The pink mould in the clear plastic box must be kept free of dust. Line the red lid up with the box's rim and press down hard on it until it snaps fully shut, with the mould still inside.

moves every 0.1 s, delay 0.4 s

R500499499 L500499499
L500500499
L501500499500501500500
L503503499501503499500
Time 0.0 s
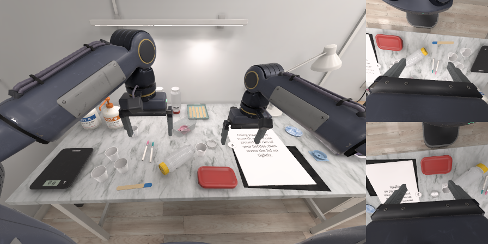C538 R550589334500600500400500499110e576539261 L475572327500600500400500499110e433537265

L507506499503506498500
L512510500504510497500
L517514501505514495500
L520517501505516494500
L521518501506517494500
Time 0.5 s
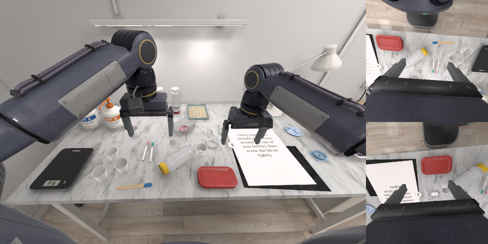C538 R550589334500600500400500499110e576539261 L476573327501600501400501502110e432537265

L521518501506517495500
L522518501506517495500
L522518502506517494500
L522518501506517494500
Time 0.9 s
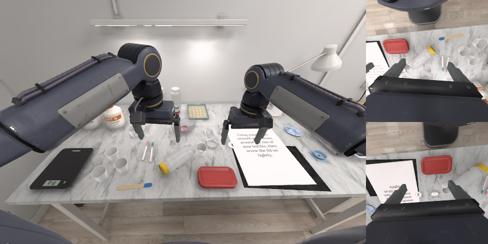C538 R550589334500600500400500499110e576539261 L484580328510599508404508526110e430537263

L522518501506517494500
L522517501506517494500
L522518500506517494500
L521517500506517494500
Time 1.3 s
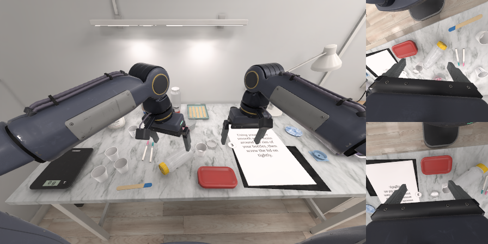C538 R550589334500600500400500499110e576539261 L493587329519598512412511547110e430537263

L522518500506517494500
L521517500506517494500
L522517500506517494500
L522517500506517494500
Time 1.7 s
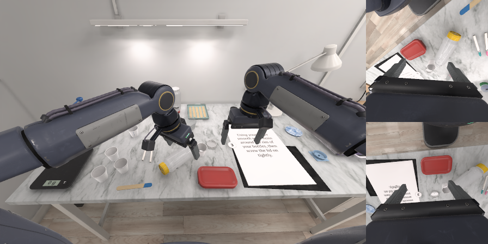C538 R550589334500600500400500499110e576539261 L502595329530594514428513568110e430538265

L522518500506517494500
L521518499506517494500
L521517499506517494500
L521517499506517495500
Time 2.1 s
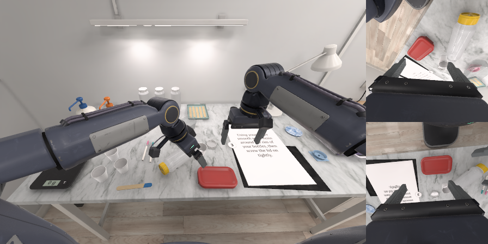C538 R550589334500600500400500499110e576539261 L512603330541590512448512585110e432538269

L521518499506517495500
L519518499506516494500
L516520499505514495500
L512521499503510496500
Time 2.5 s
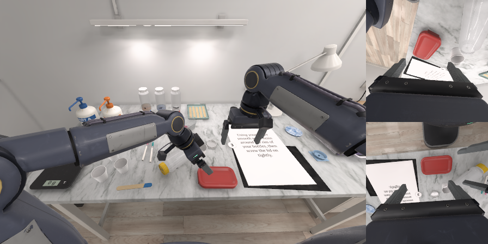C538 R550589334500600500400500499110e576539261 L521611330551585508473508596110e434540276

L508520499502506498500
L503517499
L501511498
L499506499
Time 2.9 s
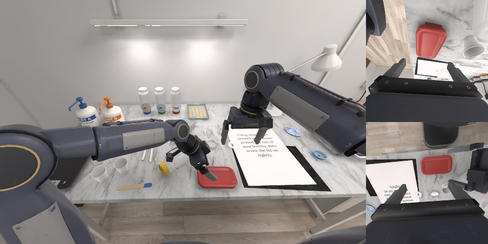C538 R550589334500600500400500499110e576539260 L529619330558581502495501600110e436543285

hold
hold
hold
L500499499
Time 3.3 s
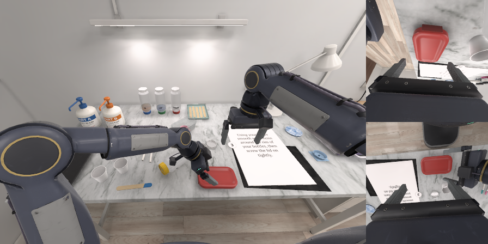C538 R550589334500600500400500499110e576539260 L530626329559580501498500600110e437544289

hold
hold
L499499498
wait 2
L500499499
L500500499
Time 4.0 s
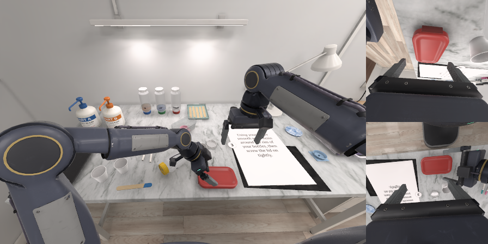C538 R550589334500600500400500499110e576539260 L530626329559580501498500600110e437544289

L500502499
L500509500500501500500
L501516500
R499500499 L501523501
L501525501
L501524500
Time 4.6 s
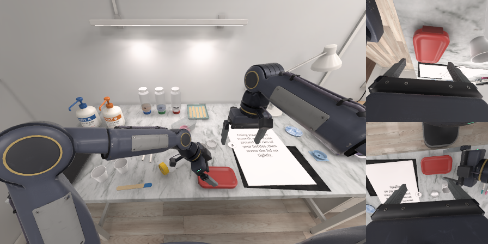C538 R550589334500600500400500499110e576539260 L530627329559580501498500600110e438545290

L501519500
L500512500
L500505500
hold
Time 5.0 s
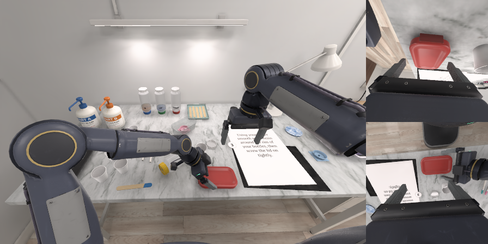C538 R550590334500600500400500499110e576539260 L531637330559580500499500600110e440548295

hold
L499499499500500500476
hold
hold
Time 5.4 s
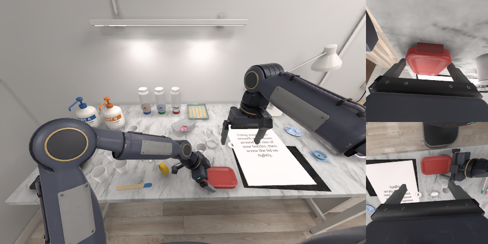C538 R550590334500600500400500499110e576539260 L531641330559580500499500600110e441550298

hold
hold
hold
hold
hold
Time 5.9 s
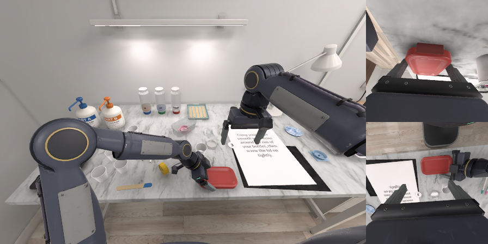C538 R550590334500600500400500499110e576539260 L531641330559580500499500600097e441549298

hold
L500496499
L499488500
L499479501501499499500
L497469504500498499500
L495462508500496499500
L493460515499493499500
L491466521499491498500
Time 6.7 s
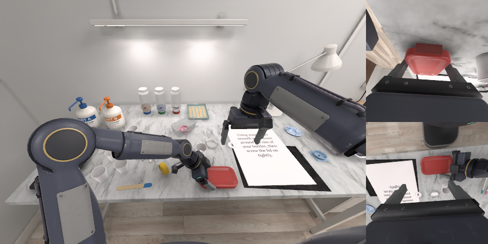C538 R550590334500600500400500499110e576539260 L531637331560580501498500600097e439548295

L487476529499488497500
L483487535499485496500
L482494538498483496500
L481497540498483496500
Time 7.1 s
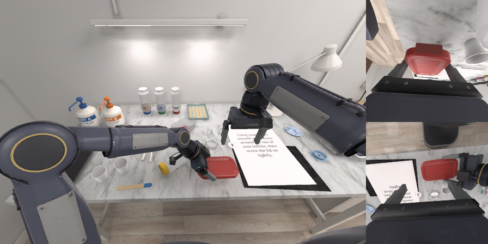C538 R550590334500600500400500499110e576539261 L529623336560580505491501600097e437545288

L481498541499483496500
L481498540499483497500e504502505
L480498540499482497500e506502506
L481498539499483497500e505504508
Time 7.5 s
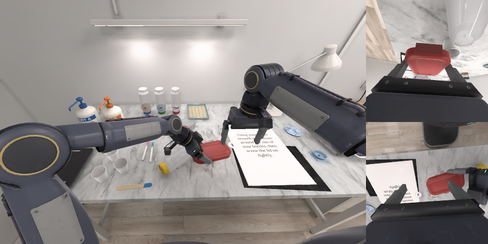C538 R550590334500600500400500499110e576539260 L521618353562576518467505594097e435545289

L481499538499486497500e504506511
L483500534499489497500
L487500525500492498500
L491500517500495499500
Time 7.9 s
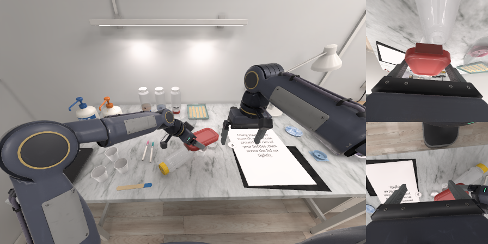C538 R550590334500600500400500499110e576539260 L514618368560574530447509584097e436546292

L495500509
L498500503
hold
hold
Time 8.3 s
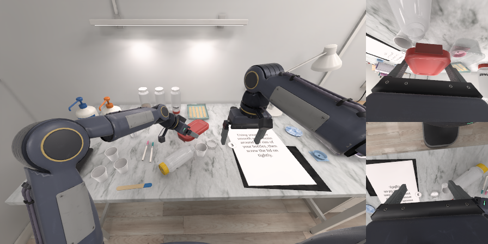C538 R550590334500600500400500499110e576539260 L508618382557573538436512576097e437549296

hold
hold
hold
L498499502
L496499506
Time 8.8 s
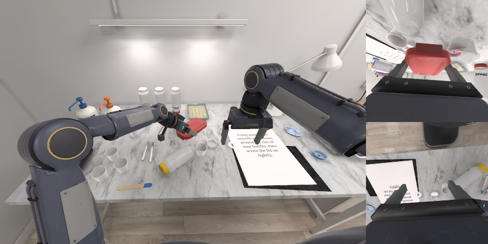C538 R550590334500600500400500499110e576539260 L508618383557573538435512575097e437549297

L492500515
L488501524
L485502531500501499500
L484502533
L483502534501501500500
L485502531501501500500
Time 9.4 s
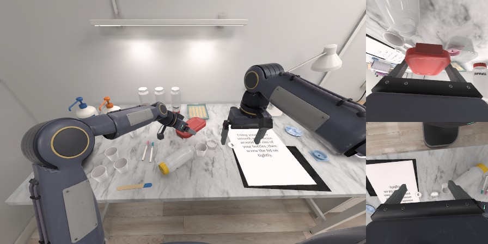C538 R550590334500600500400500499110e576539260 L505618390557573538435512575097e437552301

L488505523
L493507514
L496510506
L498511501
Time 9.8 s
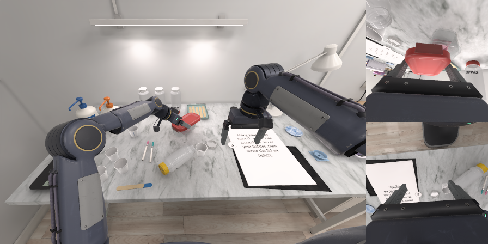C538 R550590334500600500400500499110e576539260 L499619403558572537436512576097e437561310

L500511499
L500509499
L500506499
hold
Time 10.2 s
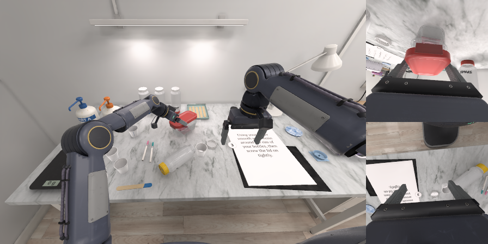C538 R550590334500600500400500499110e576539260 L496623408558572537436512576097e437565314

L501500499
L503500500500499500500
L505500500
L504499500500499500500
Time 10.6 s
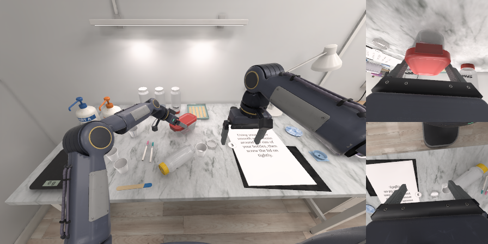C538 R550590334500600500400500499110e576539260 L496627408558572537436512576097e437566314

L503499500499499501500
L502500499498500502500
L502500497499501502500
L502500496500502501500
